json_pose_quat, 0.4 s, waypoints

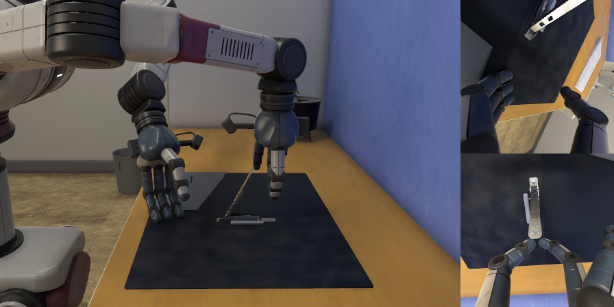R 728 -267 67, 1 0 -100, 0 100 0, 4, tips 0 -12 145, 23 102 130, 0 10 147, -23 102 130. L 549 -293 48, 31 -59 -74, 34 -66 67, 80, tips 0 49 145, 23 -49 146, 0 -49 146, -23 -49 146. Camera 621 -1030 354, 3 96 -28, 100 -3 1
{"right": {"position": [0.728, -0.267, 0.067], "rotation": [0.004, 0.000, 1.000, 0.000], "gripper": 0.004, "thumb": [0.000, -0.012, 0.145], "index": [0.023, 0.102, 0.130], "middle": [0.000, 0.010, 0.147], "ring": [-0.023, 0.102, 0.130]}, "left": {"position": [0.549, -0.293, 0.048], "rotation": [0.346, 0.907, 0.222, 0.088], "gripper": 0.080, "thumb": [0.000, 0.049, 0.145], "index": [0.023, -0.049, 0.146], "middle": [0.000, -0.049, 0.146], "ring": [-0.023, -0.049, 0.146]}}

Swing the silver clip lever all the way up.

{"right": {"position": [0.684, -0.268, 0.105], "rotation": [0.001, 0.000, 1.000, 0.000], "thumb": [0.000, -0.012, 0.144], "index": [0.023, 0.102, 0.129], "middle": [0.000, 0.009, 0.147], "ring": [-0.023, 0.102, 0.129]}, "left": {"position": [0.549, -0.293, 0.042], "rotation": [0.347, 0.907, 0.222, 0.088], "gripper": 0.087, "index": [0.023, -0.054, 0.147], "middle": [0.000, -0.055, 0.146], "ring": [-0.023, -0.057, 0.146]}}
